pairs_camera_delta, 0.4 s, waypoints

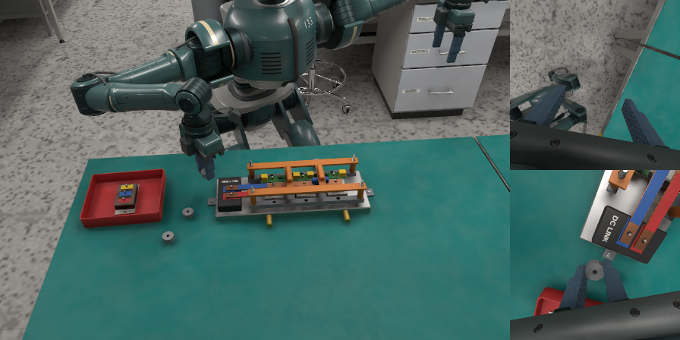R -117 2 1053, 5 74 67, 61 51 -61, 24. L 508 -322 1184, 2 75 66, 11 65 -75, 80. Base. Camera 780, -4 -74 -67

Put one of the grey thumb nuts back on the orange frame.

R: position x=+44 y=-27 z=-12 rotation rx=-2.1 ry=-34.0 rz=-30.7 grip=-10 | L: position x=+0 y=+0 z=+0 | base forward=+0 left=+0 turn_left=+0.0
